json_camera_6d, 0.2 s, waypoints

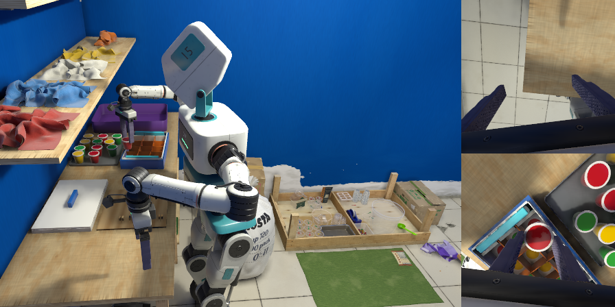R -537 -79 1824, -5 88 47, -72 -36 59, 55. L -274 302 1093, -5 88 47, -37 -45 81, 128. Base. Camera 956, 5 -88 -47
{"right": {"position": [-0.537, -0.079, 1.824], "rotation": [-0.694, 0.306, -0.651, -0.718, -0.362, 0.595], "gripper": 0.055}, "left": {"position": [-0.274, 0.302, 1.093], "rotation": [-0.928, 0.135, -0.347, -0.369, -0.454, 0.811], "gripper": 0.128}, "base": [0.000, 0.000, 0.000]}

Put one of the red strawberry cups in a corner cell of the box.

{"right": {"position": [-0.525, -0.068, 1.831], "rotation": [-0.744, 0.284, -0.605, -0.667, -0.376, 0.643], "gripper": 0.053}, "left": {"position": [-0.275, 0.302, 1.093], "rotation": [-0.928, 0.135, -0.347, -0.369, -0.454, 0.811], "gripper": 0.128}, "base": [0.000, 0.000, 0.000]}
